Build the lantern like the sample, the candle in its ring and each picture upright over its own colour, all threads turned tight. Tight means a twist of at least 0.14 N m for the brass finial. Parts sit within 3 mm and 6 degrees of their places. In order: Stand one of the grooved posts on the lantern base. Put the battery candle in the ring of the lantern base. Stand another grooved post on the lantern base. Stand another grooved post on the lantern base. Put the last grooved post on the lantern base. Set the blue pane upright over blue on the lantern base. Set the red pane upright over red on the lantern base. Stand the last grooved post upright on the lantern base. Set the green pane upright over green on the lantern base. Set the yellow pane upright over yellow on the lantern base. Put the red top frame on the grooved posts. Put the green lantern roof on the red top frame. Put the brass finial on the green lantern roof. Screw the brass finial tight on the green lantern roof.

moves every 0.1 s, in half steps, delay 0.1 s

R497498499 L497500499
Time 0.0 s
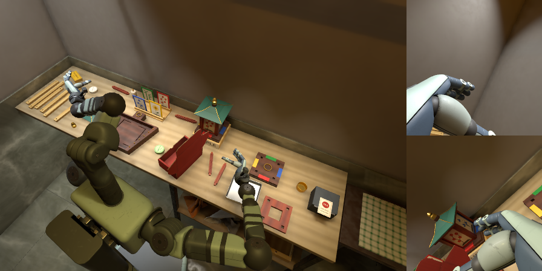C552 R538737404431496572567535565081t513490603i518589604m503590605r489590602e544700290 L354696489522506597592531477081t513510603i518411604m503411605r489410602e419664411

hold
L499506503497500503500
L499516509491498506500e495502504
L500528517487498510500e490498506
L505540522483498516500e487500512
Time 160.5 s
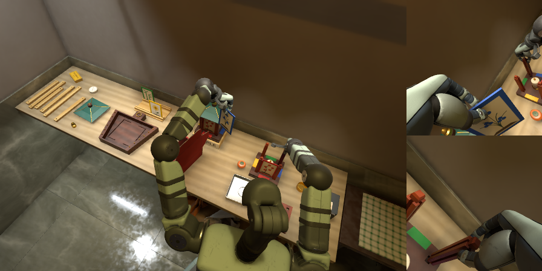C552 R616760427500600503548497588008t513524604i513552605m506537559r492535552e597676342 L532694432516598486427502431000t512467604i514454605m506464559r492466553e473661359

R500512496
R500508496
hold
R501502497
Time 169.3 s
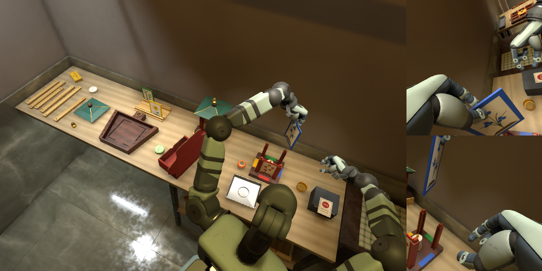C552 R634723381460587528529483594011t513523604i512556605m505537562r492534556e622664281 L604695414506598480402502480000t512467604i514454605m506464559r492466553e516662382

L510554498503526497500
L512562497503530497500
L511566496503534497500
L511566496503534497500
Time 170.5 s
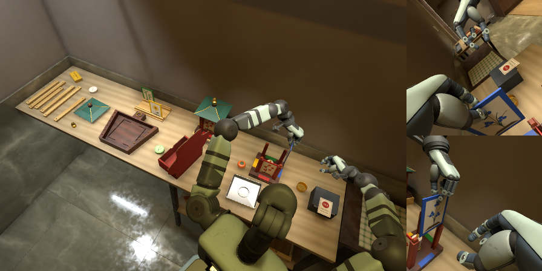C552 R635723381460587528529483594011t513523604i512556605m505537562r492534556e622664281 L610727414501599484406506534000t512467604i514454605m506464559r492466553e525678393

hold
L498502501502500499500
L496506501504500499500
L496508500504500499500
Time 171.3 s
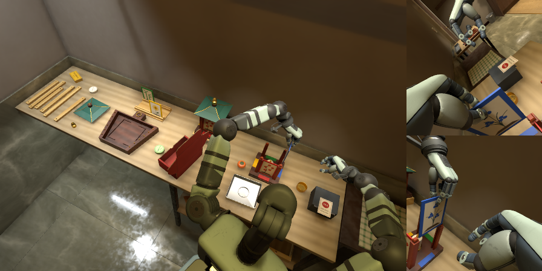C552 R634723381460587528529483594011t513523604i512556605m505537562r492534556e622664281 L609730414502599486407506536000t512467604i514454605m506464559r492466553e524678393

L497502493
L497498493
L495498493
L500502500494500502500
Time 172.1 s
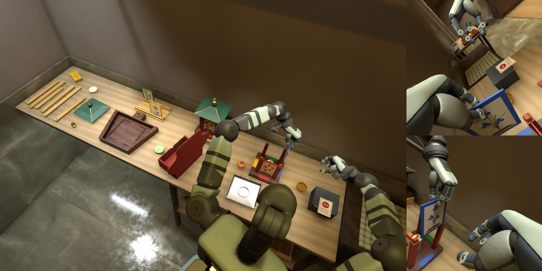C552 R635723381460587528529483594011t513523604i512556605m505537562r492534556e622664281 L609732415499598481407506536000t512467604i514454605m506464559r492466553e527681394

L499500503496500501500
hold
hold
hold
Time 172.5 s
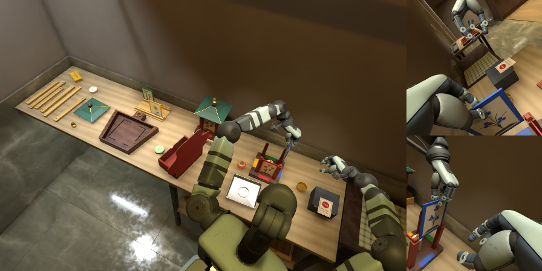C552 R634723381460587528529483594011t513523604i512556605m505537562r492534556e622664281 L610733416498598478407506535000t512467604i514454605m506464559r492466553e529683394

hold
hold
hold
hold
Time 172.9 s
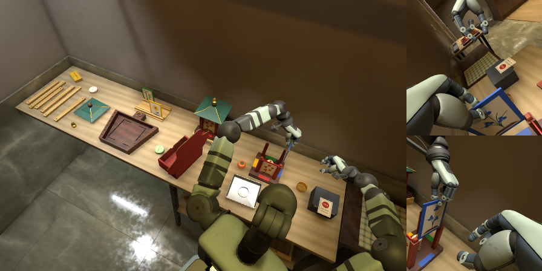C552 R635723381460587528529483594011t513523604i512556605m505537562r492534556e622664281 L610733416498598478407506535000t512467604i514454605m506464559r492466553e529683394

L499496496
L499494498
L499494498
L497496497
L496498500
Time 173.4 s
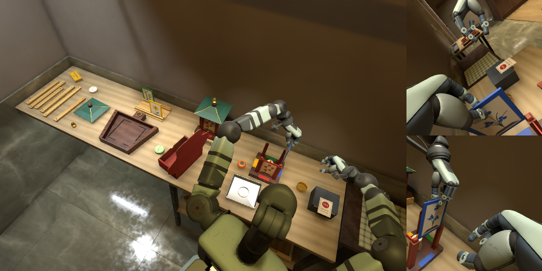C552 R635723381460587528529483594011t513523604i512556605m505537562r492534556e622664281 L610732416498598478407506535000t512467604i514454605m506464559r492466553e529683394

hold
hold
hold
L497500497
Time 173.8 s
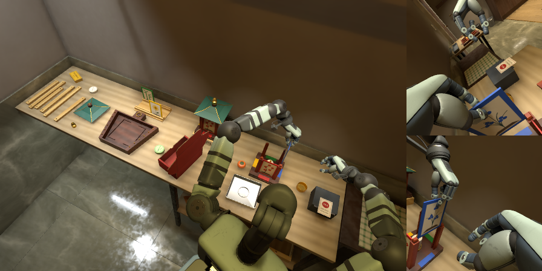C552 R634723381460587528529483594011t513523604i512556605m505537562r492534556e622664281 L609732417498598478407506535000t512467604i514454605m506464559r492466553e529683394

hold
L497502497
L498504494
L499506496
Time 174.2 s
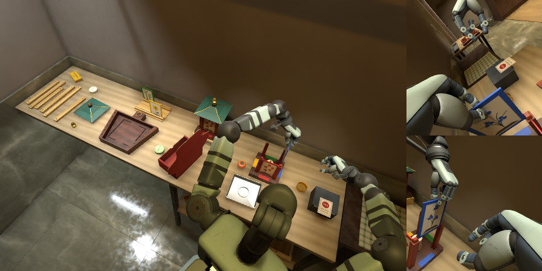C552 R634723381460587528529483594011t513523604i512556605m505537562r492534556e622664281 L609733417498598478407506535000t512467604i514454605m506464559r492466553e528683394

L499506496
hold
hold
hold
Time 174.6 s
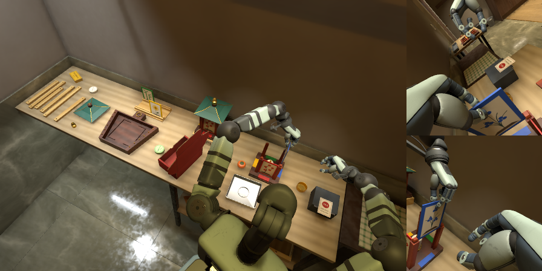C552 R635723381460587528529483594011t513523604i512556605m505537562r492534556e622664281 L609734417498598478407506535000t512467604i514454605m506464559r492466553e528683395

L499512496
L499528496
L499540496501500502500
L499546496
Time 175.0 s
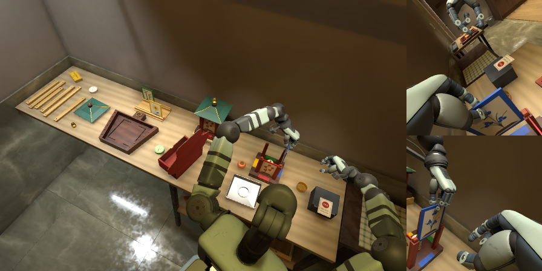C552 R634723381460587528529483594011t513523604i512556605m505537562r492534556e622664281 L609738416497598478407505535000t512467604i514454605m506464559r492466553e528685395

L499556496
L499564496
L499568496501500502500
L499566496
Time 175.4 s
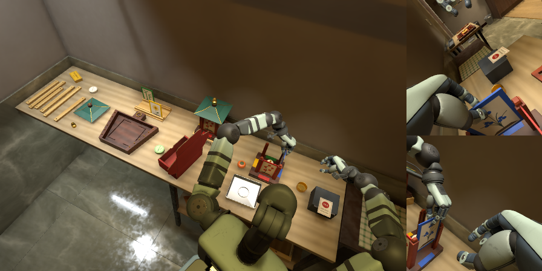C552 R634723381460587528529483594011t513523604i512556605m505537562r492534556e622664281 L609752416496598478407504536000t513467604i514454605m506464559r492466553e529689397

L498556494
L499546496
L499532496500502500500
L499518496t501498499i500502499
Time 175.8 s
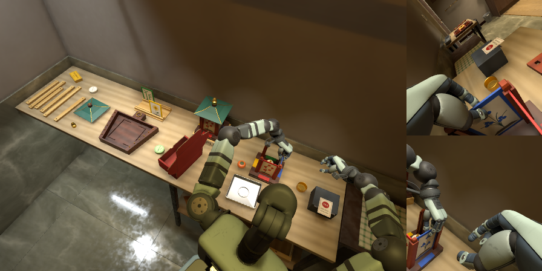C552 R634723381460587528529483594011t513523604i512556605m505537562r492534556e622664281 L609764416496598478407504536000t513467604i514454605m506464559r492466553e531695399

L499508496t500499500i500501500
Lt500501500i500499500
hold
Lt500501500i500499500
Lt500502500i500499500
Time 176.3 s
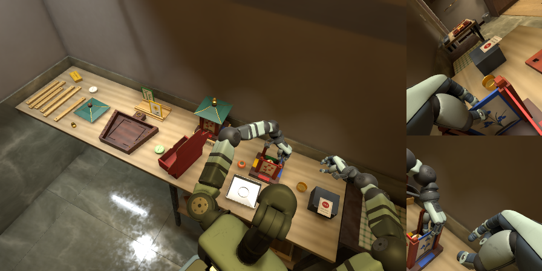C552 R634723381460587528529483594011t513523604i512556605m505537562r492534556e622664281 L609766416496598478407504537000t513468604i514453606m506464559r492466553e531697399

Lt500503500i500497500
Lt500507500i499493500m500500501r500500501
Lt500508500i499492500m500500502r500500502
hold
Lm500500502
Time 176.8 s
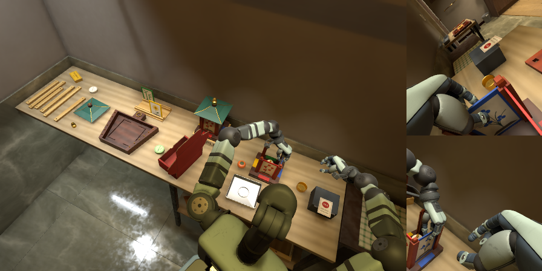C552 R634723381460587528529483594011t513523604i512556605m505537562r492534556e622664281 L609766416495598478407504537005t512473605i513448605m506464560r492466554e531697399

Lr500500501
L499496498
L499488498
L499474496
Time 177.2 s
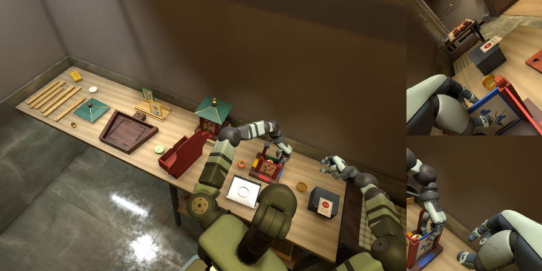C552 R634723381460587528529483594011t513523604i512556605m505537562r492534556e622664281 L609765416496598478407504537010t512477604i513444605m506464562r492466555e531697399

L499454496500498500500
L497440497498496501500
L497436499495490498500
L497440499490482496500
